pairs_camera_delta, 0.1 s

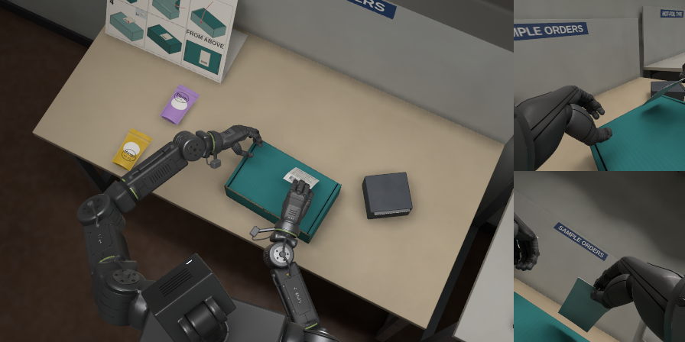R 105 37 1818, 22 -57 79, 26 -75 -61, 0, tips 13 35 104, 17 44 105, 3 43 106, -10 43 101, -23 41 91. L -7 -61 1900, 60 43 68, -61 79 4, 24, tips 13 -21 104, 17 -58 105, 3 -58 105, -10 -59 102, -23 -60 92. Base. Camera 1927, -3 -34 -94

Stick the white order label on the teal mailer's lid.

R: position x=-41 y=-23 z=+9 rotation rx=+0.0 ry=+1.1 rz=+2.8 thumb thumb_x=+0 thumb_y=+10 thumb_z=-4 index index_x=+0 index_y=-8 index_z=-3 middle middle_x=+0 middle_y=-3 middle_z=-1 ring ring_x=+0 ring_y=+0 ring_z=+0 little little_x=+0 little_y=+0 little_z=+0 | L: position x=+0 y=+0 z=+0 grip=+1 thumb thumb_x=+0 thumb_y=+0 thumb_z=+0 index index_x=+0 index_y=+0 index_z=+0 middle middle_x=+0 middle_y=+0 middle_z=+0 ring ring_x=+0 ring_y=+0 ring_z=+0 little little_x=+0 little_y=-1 little_z=+0 | base forward=+0 left=+0 turn_left=+0.0
